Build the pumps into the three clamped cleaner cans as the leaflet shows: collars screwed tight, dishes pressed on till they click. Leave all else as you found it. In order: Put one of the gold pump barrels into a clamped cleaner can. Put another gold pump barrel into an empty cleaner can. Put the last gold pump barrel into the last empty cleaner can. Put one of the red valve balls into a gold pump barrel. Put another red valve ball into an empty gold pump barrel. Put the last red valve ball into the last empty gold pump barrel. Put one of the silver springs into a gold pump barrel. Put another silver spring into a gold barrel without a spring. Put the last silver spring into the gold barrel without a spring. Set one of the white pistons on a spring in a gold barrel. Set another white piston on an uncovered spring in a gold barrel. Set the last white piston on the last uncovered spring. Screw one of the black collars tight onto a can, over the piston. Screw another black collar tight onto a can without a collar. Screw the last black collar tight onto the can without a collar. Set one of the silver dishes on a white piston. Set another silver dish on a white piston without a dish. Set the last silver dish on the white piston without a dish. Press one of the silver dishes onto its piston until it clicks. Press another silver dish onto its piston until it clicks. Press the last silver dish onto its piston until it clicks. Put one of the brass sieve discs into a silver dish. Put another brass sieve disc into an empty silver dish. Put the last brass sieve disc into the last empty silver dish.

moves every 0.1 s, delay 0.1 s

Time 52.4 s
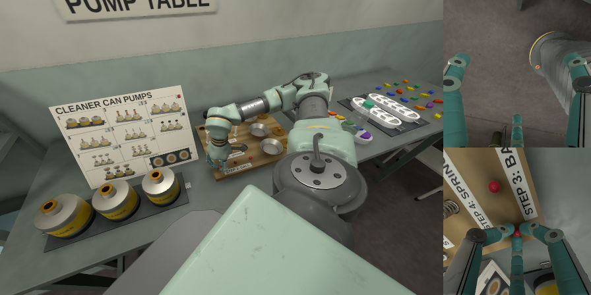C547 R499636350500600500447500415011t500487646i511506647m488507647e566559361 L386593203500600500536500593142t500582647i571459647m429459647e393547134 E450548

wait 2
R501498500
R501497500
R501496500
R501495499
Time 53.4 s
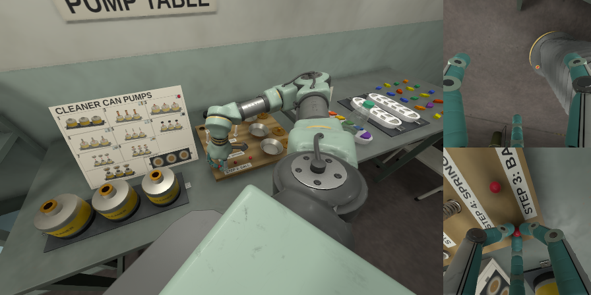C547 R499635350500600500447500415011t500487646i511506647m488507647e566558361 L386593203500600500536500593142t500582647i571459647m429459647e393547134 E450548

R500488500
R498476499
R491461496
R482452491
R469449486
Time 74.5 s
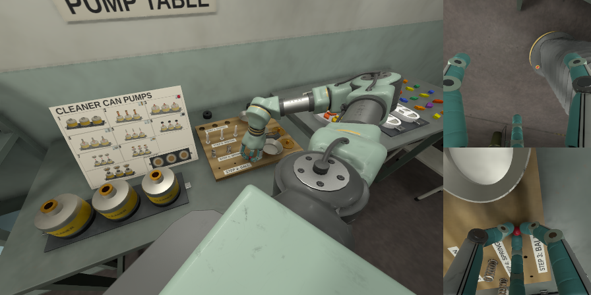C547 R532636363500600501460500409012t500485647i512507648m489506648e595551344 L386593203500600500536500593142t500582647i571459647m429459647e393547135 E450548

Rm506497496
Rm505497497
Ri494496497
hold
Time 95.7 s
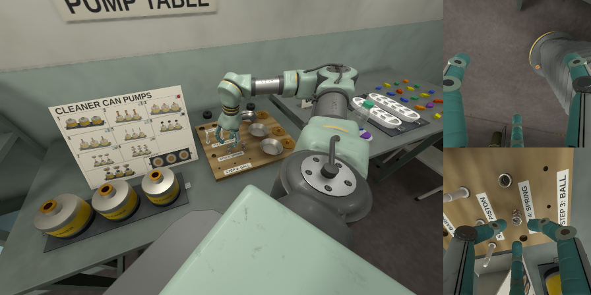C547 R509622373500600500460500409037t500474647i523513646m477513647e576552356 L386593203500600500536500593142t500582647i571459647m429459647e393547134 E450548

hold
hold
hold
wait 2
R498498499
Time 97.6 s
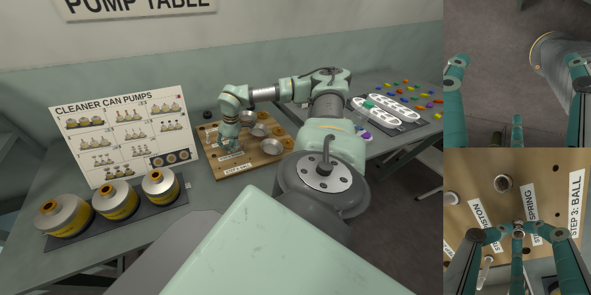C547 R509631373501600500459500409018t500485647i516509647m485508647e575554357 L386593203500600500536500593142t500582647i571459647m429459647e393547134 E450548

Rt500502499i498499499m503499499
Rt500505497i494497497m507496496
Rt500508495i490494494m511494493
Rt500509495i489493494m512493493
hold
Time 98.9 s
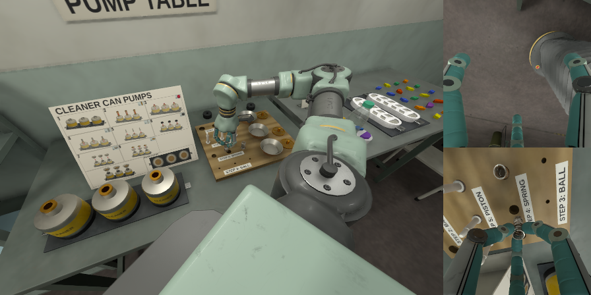C547 R504621370500600500459500409014t500487647i514509646m487507647e574553358 L386593203500600500536500593142t500582647i571459647m429459647e393547134 E450548

R450469467e452490518
R448471465
R447473465
R447474464
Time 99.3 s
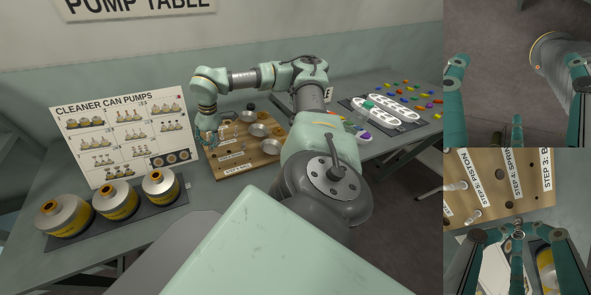C547 R488611360501600500459501409014t500487647i514509646m487507647e560549364 L386593203500600500536500593142t500582647i571459647m429459647e393547134 E450548

R446475464
R446476465
R446477465
R446478464
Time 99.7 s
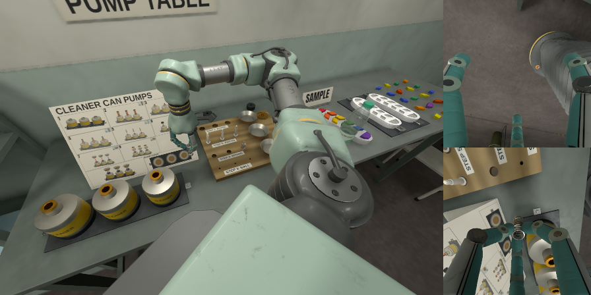C547 R469603348501600500459501409014t500487647i514509646m487507647e539546368 L386593203500600500536500593142t500582647i571459647m429459647e393547134 E450548

R446478464
R446479464
R445480465
R445481464e437485482
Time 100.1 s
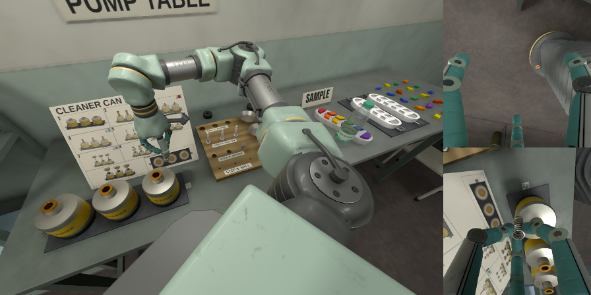C547 R451596337501600500459501409014t500487647i514509646m487507647e517542366 L386593203500600500536500593142t500582647i571459647m429459647e393547134 E450548

R445483464e438487478
R445485464
R445488464500500501500
R445493464
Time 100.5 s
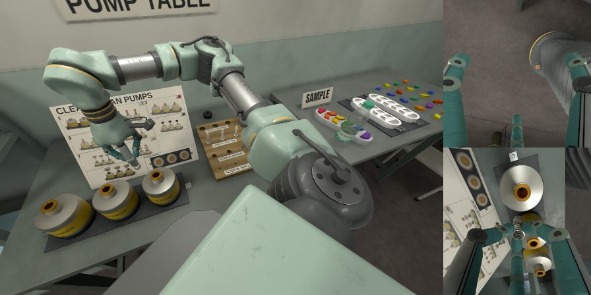C547 R432591325501600500459501409014t500487647i514509646m487507647e496538360 L386593203500600500536500593142t500582647i571459647m429459647e394547134 E450548

R447499465
R456509471
R468518479
R483522488
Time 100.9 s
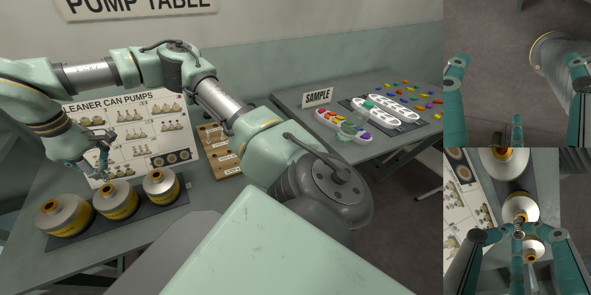C547 R415592314501600500459501409014t500487647i514509646m487507647e478537349 L387593203500600500536500593142t500582647i571459647m429459647e394547134 E450548

R493520495
R500513499
hold
hold
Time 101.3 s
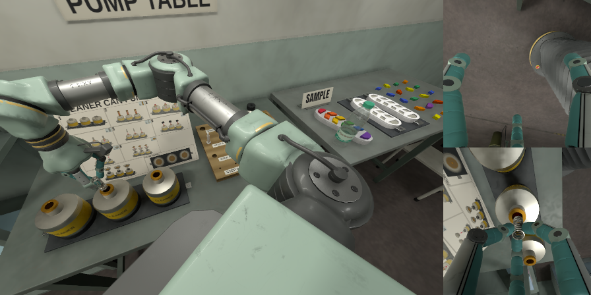C547 R412598312501600500459500409014t500487647i514509646m487507647e474541346 L387593203500600500536500593142t500582647i571459647m429459647e394547134 E450548

hold
hold
hold
hold
hold
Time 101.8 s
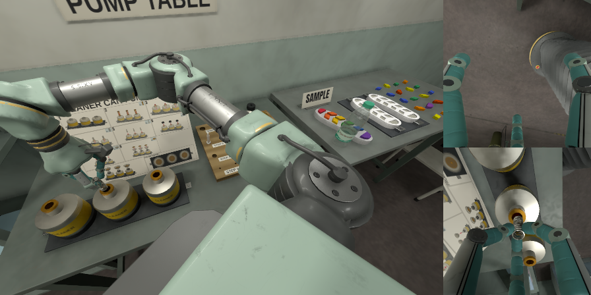C547 R412598312500600500459500409014t500487647i514509646m487507647e474542346 L387593203500600500536500593142t500582647i571459647m429459647e394547134 E450548

R503499501
hold
Ri490494495m511494494
hold
hold
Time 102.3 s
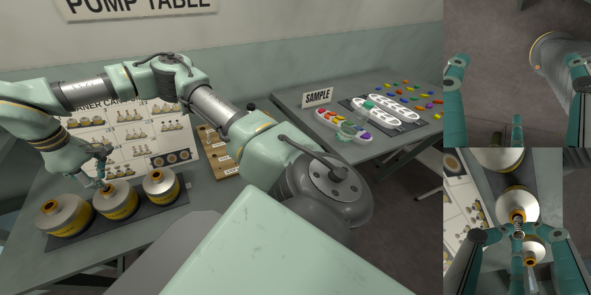C547 R412598312500600500459500409014t500487647i515509646m487507647e474542346 L387593203500600500536500593142t500582647i571459647m429459647e394547134 E450548

R501500501
R501502501
R501503501
R502503501
R502502501
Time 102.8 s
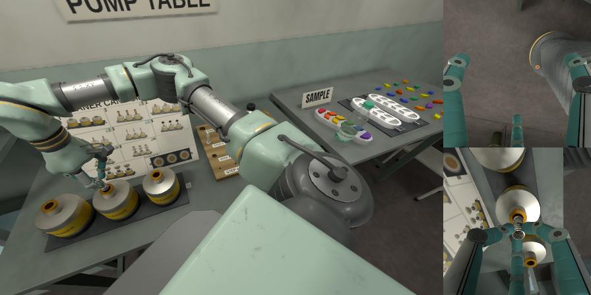C547 R412599312500600500459500409014t500487646i515508646m487507647e474542346 L387593203500600500536500593142t500582647i571459647m429459647e394547134 E450548

R502502500
R502503500
R502503500
hold
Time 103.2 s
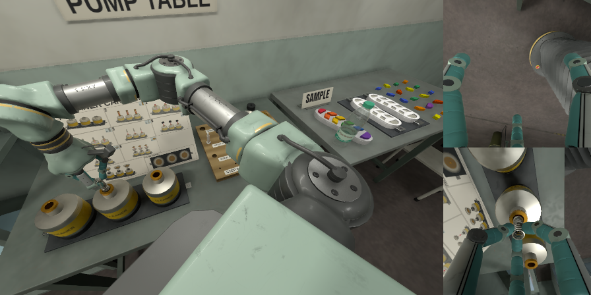C547 R412600312500600500459500409014t500487646i515508646m487507647e474543346 L387593203500600500536500593142t500582647i571459647m429459647e394547134 E450548

hold
hold
R502508500t500506497i493495496m509495495
R502516500t500502499i497498499m503498499
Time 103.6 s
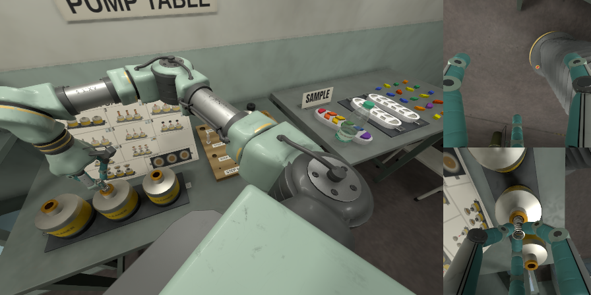C547 R412601312500600500459500409014t500487646i515508646m487507647e474544346 L387593203500600500536500593142t500582647i571459647m429459647e394547134 E450548

R502521500t500499500i501500500m499500500
R501519500t500498500i502501500m498501500
R501512500t500497500i503502500m497502500
Rt500496500i503502500m496502500
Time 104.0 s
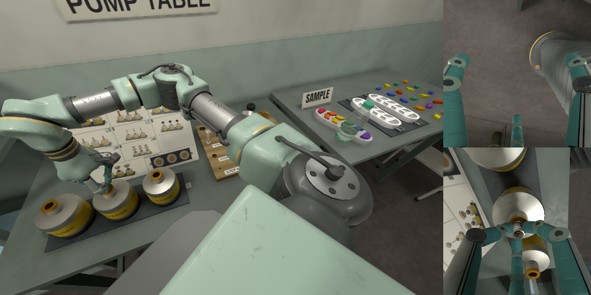C547 R412608312500600500459500409018t500484647i517509646m485508647e474548347 L387593203500600500536500593142t500582647i571459647m429459647e394547134 E450548

Rt500489500i508505500m492505500
Ri506504500
R502499500i504503500
R502498501i501501500
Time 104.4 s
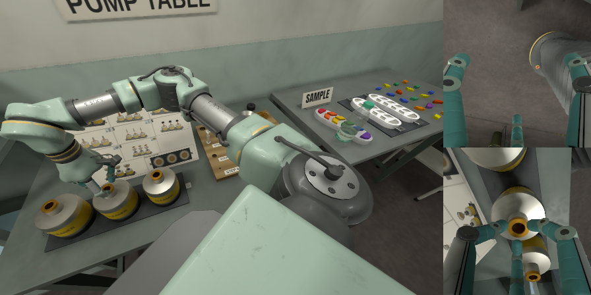C547 R412609312500600500459500409035t500475647i523513646m478512647e474549347 L387593203500600500536500593142t500582647i571459647m429459647e394547134 E450548

R506491503
R512483506
R527479515
R542482524
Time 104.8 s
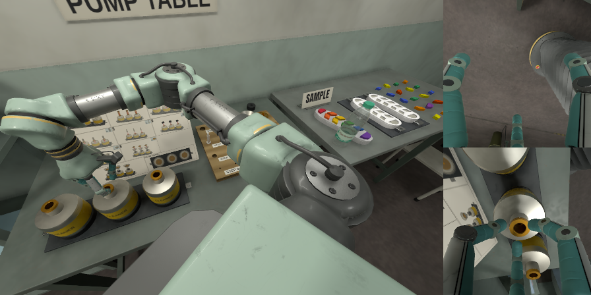C547 R414606313500600500459500409038t500473647i523514646m477513647e475547348 L387593203500600500536500593142t500582647i571459647m429459647e394547134 E450548

R555487531
R561492535
R564496536
R564499537
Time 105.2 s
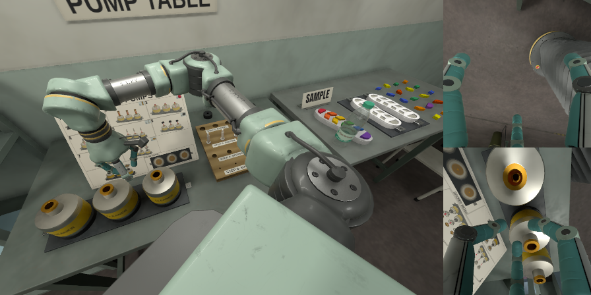C547 R431602323500600500459500409038t500473647i523514646m477513647e490545357 L387593203500600500536500593142t500582647i571459647m429459647e394547134 E450548

R564500536
R564502536
R565503536
R565503537
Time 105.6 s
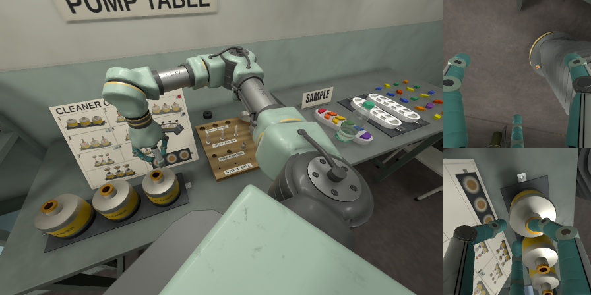C547 R451602336500600500459500409038t500473647i523514646m477513647e512545366 L386593203500600500536500593142t500582647i571459647m429459647e394547134 E450548

R565504537
R564504537
R564505536500500500500
R563506536
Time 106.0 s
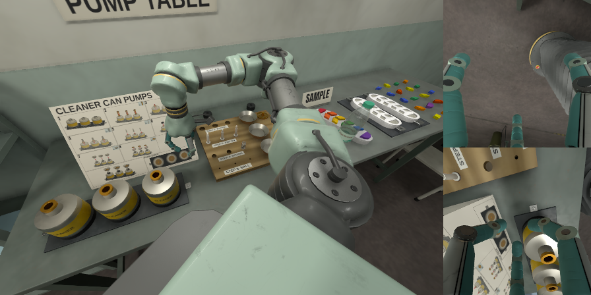C547 R472604348500600500459500409038t500473647i523514646m477513647e537546368 L386593203500600500536500593142t500582647i571459647m429459647e393547134 E450548

R564508535
R563509536
R563510536
R563512536
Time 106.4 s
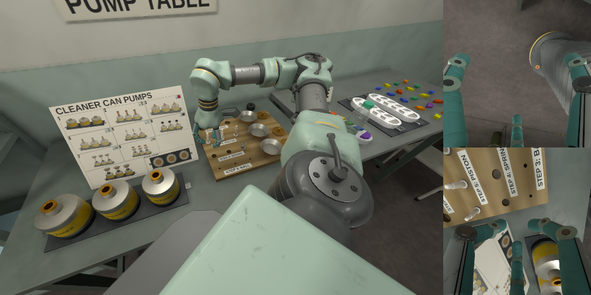C547 R493607360499600500460499409038t500473647i523514646m477513647e561548363 L386593203500600500536500593142t500582647i571459647m429459647e393547134 E450548

R562514535
R561518534
R558523533
R554529530
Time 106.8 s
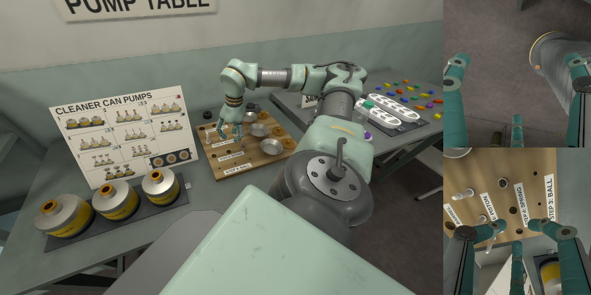C547 R513612372500600500459499409038t500473647i523514646m477513647e580550355 L386593203500600500536500593142t500582647i571459647m429459647e393547134 E450548

R540531522
R526529513
R512519506
R505509502
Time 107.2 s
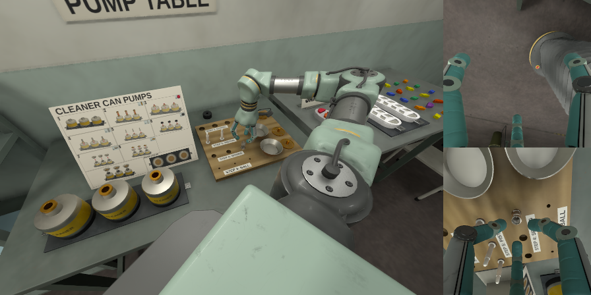C547 R526622379500600500460499409038t500473647i523514646m477513647e588551349 L386593203500600500536500593142t500582647i571459647m429459647e392547134 E450548

hold
hold
hold
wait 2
R499499498
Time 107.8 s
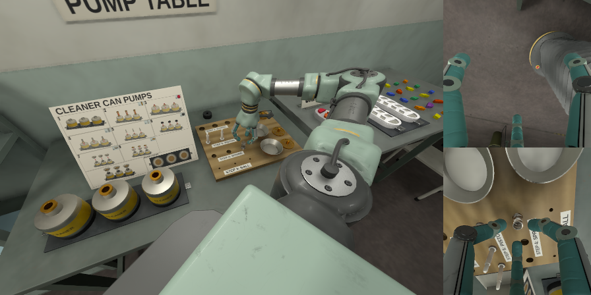C547 R526624380500600500459500409038t500473647i523514646m477513647e588552349 L386593203500600500536500593142t500582647i571459647m429459647e393547134 E450548

hold
hold
hold
hold
R500510499t500506500i496498500m505497500
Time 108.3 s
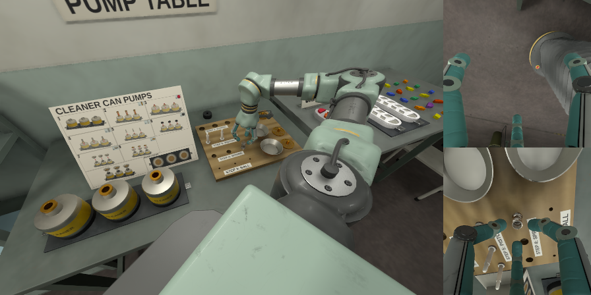C547 R526624380500600500459500409038t500473647i523514646m477513647e588552349 L386593203500600500536500593142t500582647i571459647m429459647e393547134 E450548

R500521499
R500523499t500506500i496498500
R500516499t500506500i496497500m505497500
R500507499t500506500i496497500m505497500
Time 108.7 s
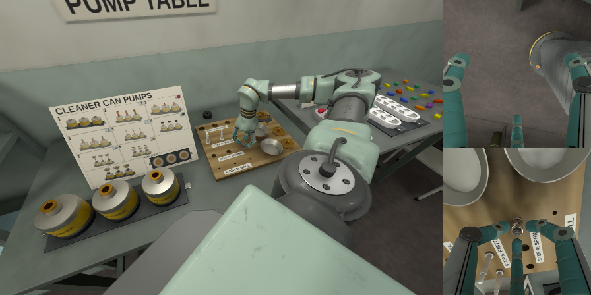C547 R526630380500600500459500409027t500479647i520512646m481511647e587552350 L386593203500600500536500593142t500582647i571459647m429459647e393547134 E450548

Rt500506500i496497500m505497500
Rt500506500i496498500m505497500
Rt500506500i496498500m505497500
Rt500501499i499500500m502499499
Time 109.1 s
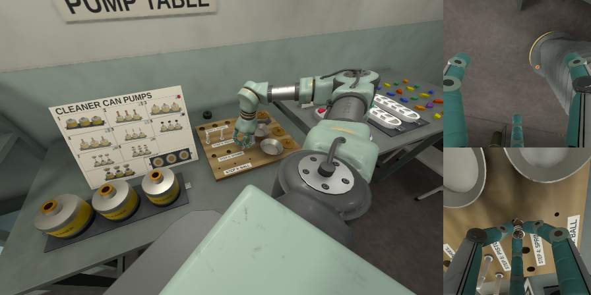C547 R526631380500600500459500409017t500486647i516509647m486508648e587552350 L386593203500600500536500593142t500582647i571459647m429459647e393547134 E450548

Rt500504497i495497497m506496496
Rt500507496i491495495m510494494
Rt500510495i489493494m512493493
hold
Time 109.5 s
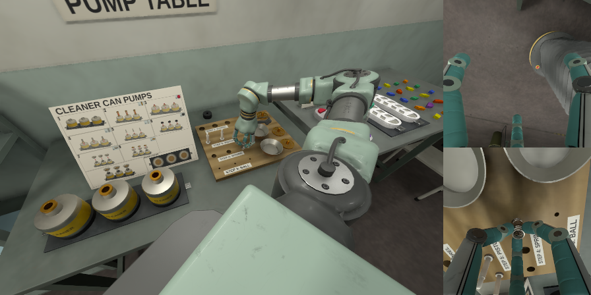C547 R526631379500600500459500409015t500486647i515508646m487508647e587552350 L386593203500600500536500593142t500582647i571459647m429459647e393547134 E450548

R500497499
R500491499t500506497i493496496m508495496
R499484498
R495478495
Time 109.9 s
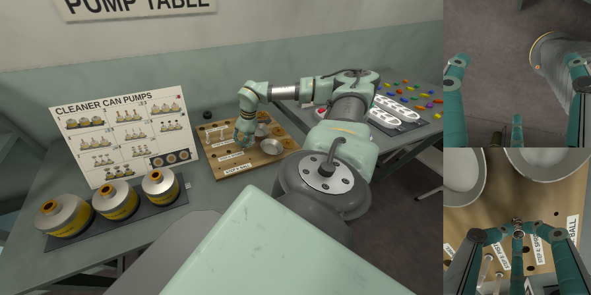C547 R526630379500600500459500409015t500486646i515508646m487508647e587552350 L386593203500600500536500593142t500582647i571459647m429459647e393547134 E450548

R488474490
R475472481
R462471473
R453471467
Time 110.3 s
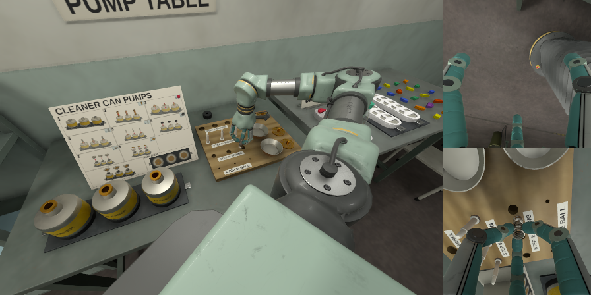C547 R521622376500600500459500409015t500486646i515508646m487508647e586552350 L386593203500600500536500593142t500582647i571459647m429459647e393547134 E450548

R449472464e463494523 Le500500501
R448472463e457492523
R447473462e452489524
R448474462
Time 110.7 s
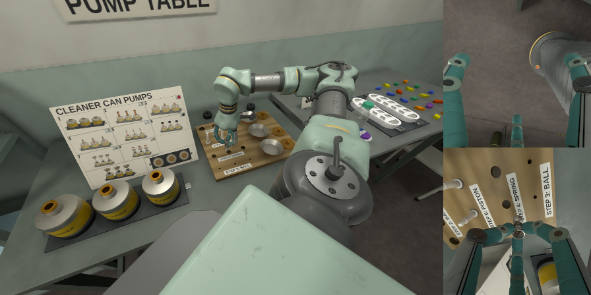C547 R504614365500600500459500409015t500486646i515508646m487508647e576551357 L386593203500600500536500593142t500582647i571459647m429459647e393548134 E450548

R448474462
R447474462
R447475461
R446476461
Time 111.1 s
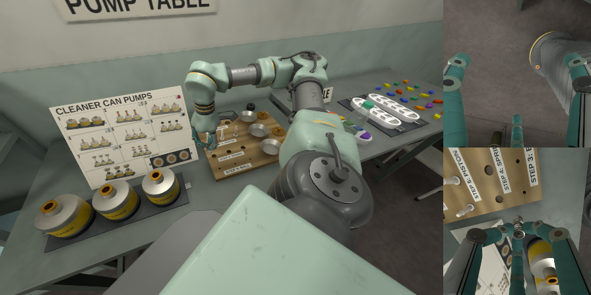C547 R486605352500600500459500409015t500486646i515508646m487508647e558547364 L386593203500600500536500593142t500582647i571459647m429459647e393548134 E450548

R447477461e431485508
R446478462499500500500
R446479462
R446481461
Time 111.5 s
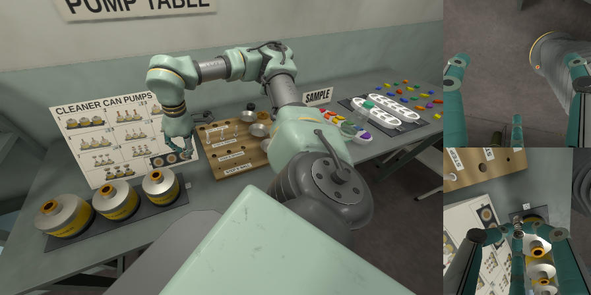C547 R468598340500600500459500409015t500486646i515508646m487508647e535542368 L386593203500600500536500593142t500582647i571459647m429459647e393547134 E450548

R447485462
R454494466
R463502473
R478510483
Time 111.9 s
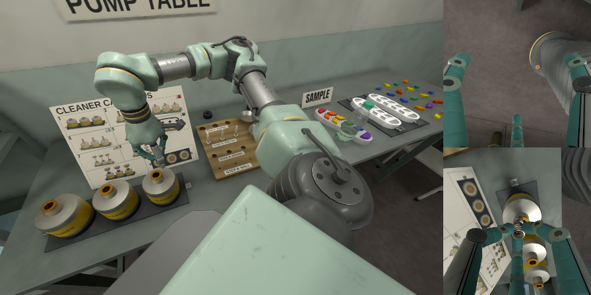C547 R451594328501600500459500409015t500486646i515508646m487508647e513539365 L386593203500600500536500593142t500582647i571459647m429459647e394548134 E450548

R490513492
R499511498
hold
hold
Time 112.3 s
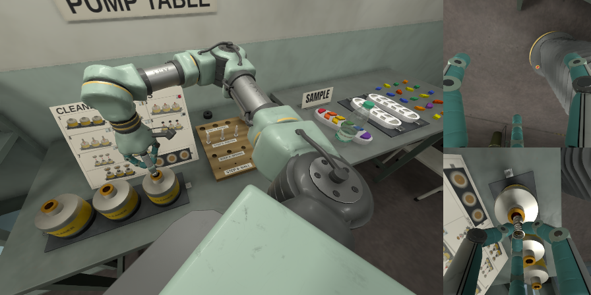C547 R447598324501600499459500409015t500486646i515508646m487508647e505542364 L387593203500600500536500593142t500582647i571459647m429459647e394548134 E450548

R501499500
hold
hold
hold
hold
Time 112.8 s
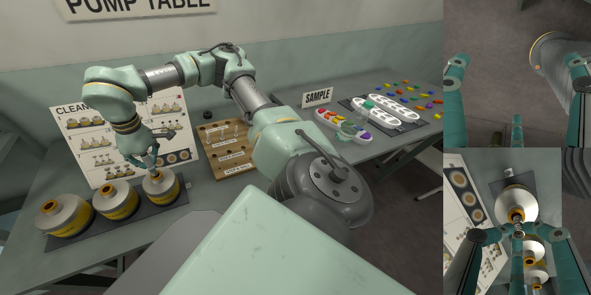C547 R446598324500600499459500409015t500486646i515508646m487508647e505542364 L386593203500600500536500593142t500582647i571459647m429459647e394548134 E450548

R503499501
Rm507494496
hold
hold
hold
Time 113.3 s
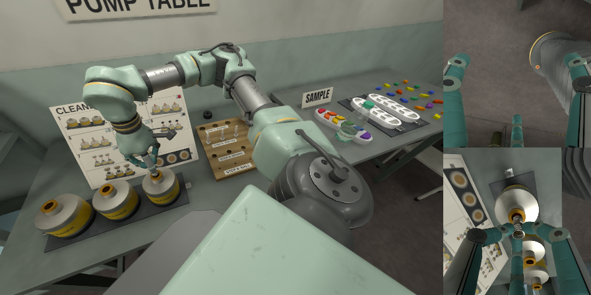C547 R447598325500600499459500409015t500486646i515508646m487507647e505542364 L386593203500600500536500593142t500582647i571459647m429459647e393548134 E450548

R501501501
R501504502
R501504502
R501503502
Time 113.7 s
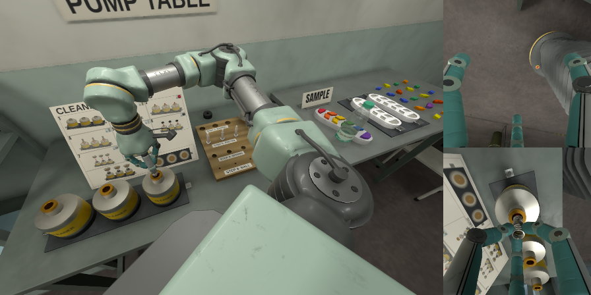C547 R447599325500600500459500409015t500486646i515508646m487507647e505542364 L386593203500600500536500593142t500582647i571459647m429459647e393548134 E450548

R501502501
R501502500
R502503500
R502503500
